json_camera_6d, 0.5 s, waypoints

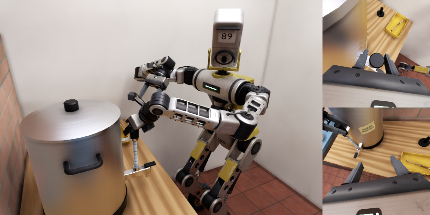R -68 -45 1104, -49 84 -24, -75 -26 60, 79. L -112 84 884, -51 46 73, 69 -29 67, 46. Base. Camera 702, 0 -92 -40
{"right": {"position": [-0.068, -0.045, 1.104], "rotation": [-0.443, -0.476, -0.760, -0.753, -0.262, 0.603], "gripper": 0.079}, "left": {"position": [-0.112, 0.084, 0.884], "rotation": [-0.517, -0.839, 0.168, 0.686, -0.290, 0.667], "gripper": 0.046}, "base": [0.000, 0.000, 0.000]}

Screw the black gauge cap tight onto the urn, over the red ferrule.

{"right": {"position": [-0.068, -0.045, 1.104], "rotation": [-0.444, -0.475, -0.760, -0.753, -0.262, 0.604], "gripper": 0.079}, "left": {"position": [-0.116, 0.088, 0.875], "rotation": [-0.711, -0.634, -0.304, -0.036, -0.400, 0.916], "gripper": 0.046}, "base": [0.000, 0.000, 0.000]}
